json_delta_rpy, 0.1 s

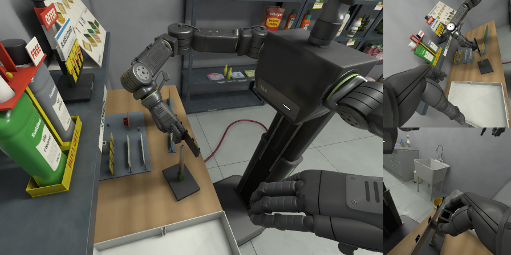R 475 -50 1175, -43 -4 -90, -7 100 0, 19, tips 13 22 105, 20 55 105, 5 54 105, -8 35 48, -18 34 43. L 482 342 1384, 1 0 -100, -55 84 0, 81, tips 13 10 103, 18 -89 104, 3 -90 105, -11 -90 102, -24 -88 86. Base. Camera 649 352 1609, -35 -63 -70, -90 42 7

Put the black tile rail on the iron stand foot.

{"right": {"position": {"x": -1.6, "y": 2.0, "z": -0.4}, "grip": 0.06}}
